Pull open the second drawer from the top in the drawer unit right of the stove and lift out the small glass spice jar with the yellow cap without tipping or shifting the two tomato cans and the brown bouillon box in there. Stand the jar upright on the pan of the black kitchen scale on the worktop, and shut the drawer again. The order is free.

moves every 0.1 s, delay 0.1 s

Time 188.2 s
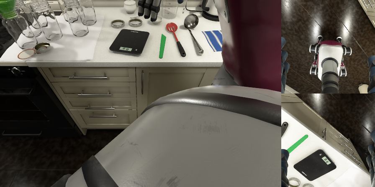C551 R516542365500600500430500429126t500425645i523574647m500574647r477574647e499467289 L406540302500600500571500571126t500576645i523426647m500426647r477426647e437468230

hold
R500503500 L500503500e504502503
R499509501e498507502 L499509501e510507507
R499515502e500511503 L499516501e512513510
R499520502499500499500e499516503 L499521502499500499500e512518510
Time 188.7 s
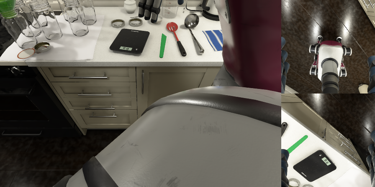C551 R517542364500600500430500429126t500425645i523574647m500574647r477574647e499467289 L407541302500600500571500571126t500576645i523426647m500426647r477426647e439467231

R499522501e498518503 L499522501e510520509
R499521500e498517501 L499521500e510519507
R500517499e498516500 L500517499e509515504
R501511498e502510498 L502511499e493508494
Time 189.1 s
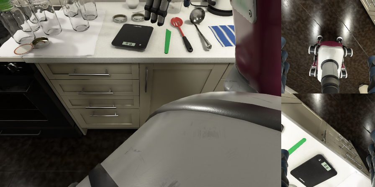C551 R521542360501600499430500429126t500425645i523574647m500574647r477574647e503465285 L411541298501600499570500571126t500576645i523426647m500426647r477426647e449466230

R502505498501500501500e505503497 L502504499501500501500e480501486
R501500498e505499498 L501499498e484498488
R501499499 Le494499496
hold
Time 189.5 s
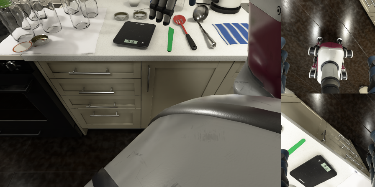C551 R524540358500600501430500429126t500425645i523574647m500574647r477574647e506464282 L413539295500600501570500571126t500576645i523426647m500426647r477426647e446464225

hold
R499502500t500501500i500499500m500499500r500499500
R498506500t500509500i500491500m500491500r500491500e493503503
R496513501499498501500t500512500i500488500m500488500r500488500e491505507
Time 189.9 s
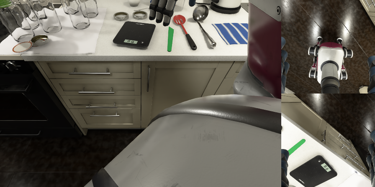C551 R523541358500600500430500429126t500425645i523573647m500573647r477573647e506464282 L413540295500600500571500571126t500576645i523426647m500426647r477426647e446465225

R491525502498497501500t500511500i500489500m500489500r500489500e490508511
R487536502498496502500t500509499i500490499m500490499r500490499e484513516
R485544503498495502500t500507499i500489499m500489499r500489499e479517519
R483549502498495502500t500506500i500489500m500489500r500489500e483516521
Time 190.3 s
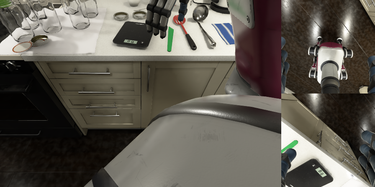C551 R519553358498600498433497426102t500438645i523558647m500558647r477558647e501467287 L413540295500600500571500571126t500576645i523426647m500426647r477426647e446465225

R482551501499494502500t500506500i500488500m500488500r500488500
R481551500500494503500t500507500i500487500m500487500r500487500
R480550499501494503500t500508500i500488500m500488500r500488500e498509521
R479550497502494502500t500509500i500488500m500488500r500488500e500508520
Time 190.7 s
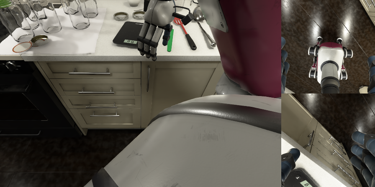C551 R511575359495600495440494420081t500445645i523543647m500543647r477543647e495474296 L413540295500600500571500571126t500576645i523426647m500426647r477426647e446465225

R478549496504494502500t500510499i500488500m500488500r500488500
R476549495505494502500t500510500i500488500m500488500r500488500
R474547495507493501500t500511500i500488500m500488500r500488500
R473547495508492500500t500510500i500495500m500495500r500495500
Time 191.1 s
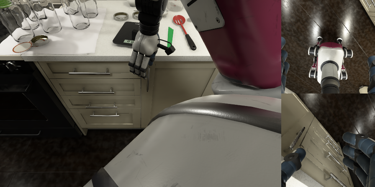C551 R501597357494600500448497415057t500455645i523530647m500530647r477530647e493479304 L413540295500600500571500571126t500576645i523426647m500426647r477426647e446465225

R470545495511492500500t500512500i500495500m500495500r500495500e498514518
R468544495512491500500t500512500e507511525 L500500500
R470540494513491499500t500512500e524510540
R472535494512491498500t500503500i500498500m500498500r500498500e546515560
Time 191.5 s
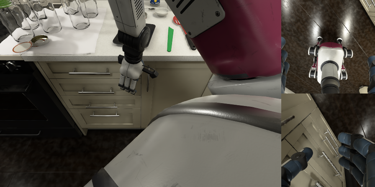C551 R489616355494599514459511409039t500467645i523524647m500524647r477524647e491485312 L413540295500600500571500571126t500576645i523426647m500426647r477426647e446464225

R472531495513491497500t500511496i500493498m500493498r500493498e543526561
R465529499516491498500t500503499i500499500m500499500r500499500e514537541
R462530499517491498500t500512497i500495499m500495499r500495499e482542517 Le503500502
R463530498517490498500t500500501i500503501m500503501r500503501
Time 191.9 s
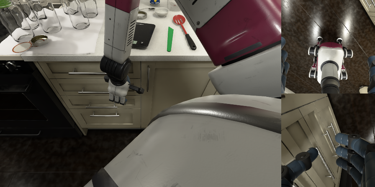C551 R476630354496594533472531409028t500475644i523520646m500520646r477520646e502496332 L413540295500600500571500571126t500576645i523426647m500426647r477426647e445464224

R465528499517491497500
R465526500517491496500t500497502
R464524503517492496500
R465523506517493496500
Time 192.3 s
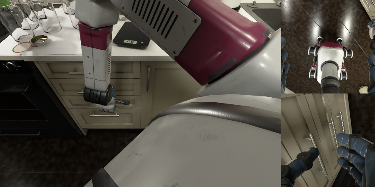C551 R462641354495584554486553416029t500475645i523522647m500522647r477522647e485513329 L413540295500600500570500571126t500576645i523426647m500426647r477426647e446465225

R467520511518493495500
R468518516518494495500e479544482
R470514520517497495500e489544492
R476511524516499495500e493541494
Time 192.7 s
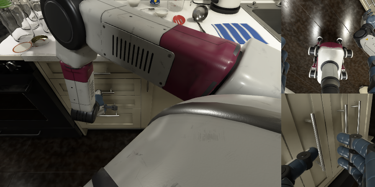C551 R448649360496568573496573432030t500475645i523523647m500523647r477523647e473531319 L413540295500600500570500571126t500576645i523426647m500426647r477426647e446465225

R481508522513499496500e497534497
R486504516510499498500e501525500
R492501510e502515501
R496501504502499500500e501506500
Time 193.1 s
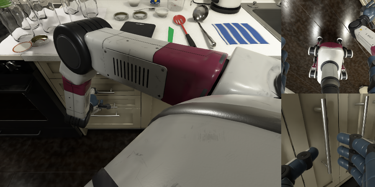C551 R442652368499555583501583445030t500475645i523523647m500523647r477523647e472545318 L413540295500600500571500571126t500576645i523426647m500426647r477426647e446465224

hold
hold
hold
R500502505t500503499i500499500m500499500r500499500
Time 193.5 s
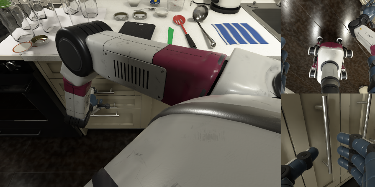C551 R441652369499555584501584445030t500475645i523523647m500523647r477523647e472547318 L413540295500600500571500571126t500576645i523426647m500426647r477426647e446465225

R500506511t500507498i500497499m500497499r500497499
R501511518500501500500t500503499i500498500m500498500r500498500
R501514524t500507498i500496499m500496499r500496499
R501516527t500498501i500500501m500500501r500500501
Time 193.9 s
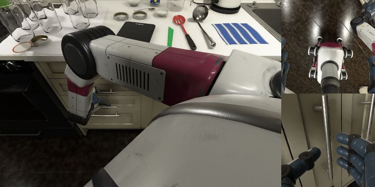C551 R441655374500555584500584445024t500479644i523521646m500521646r477521646e473550319 L413540295500600500571500571126t500576645i523426647m500426647r477426647e446465225

R500516525i500501500m500501500r500501500
R500513520
R500509515t500503501i500496500m500496500r500496500
R500507511
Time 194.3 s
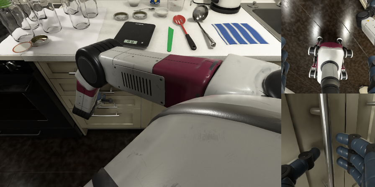C551 R441661383500555584500584445025t500478645i523521646m500521646r477521646e476559321 L413540295500600500571500571126t500576645i523426647m500426647r477426647e446465225

R500506509t500505500
R500503506t500505500i500495500m500495500r500495500
Rt500505500i500495500m500495500r500495500
Rt500504500i500495500m500495500r500495500
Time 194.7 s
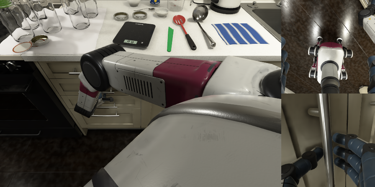C551 R441663387500555584500584445013t500485644i523515647m500515647r477515647e478563322 L413540295500600500571500571126t500576645i523426647m500426647r477426647e446465225

Rt500504500i500495500m500495500r500495500
Rt500504500i500495500m500495500r500495500
Rt500504500i500495500m500495500r500495500
Rt500504500i500495500m500495500r500495500
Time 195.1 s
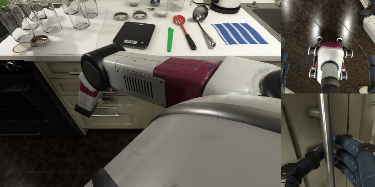C551 R441663387499555584500584445003t500489645i523510647m500510647r477510647e478563322 L413540295500600500571500571126t500576645i523426647m500426647r477426647e446465225

Rt500504501i500495500m500495500r500495500
Rt500500501i500499500m500499500r500499500
R500500499t500507497i500496498m500495498r500496498
R500500496t500517491i500491496m500489495r500491496
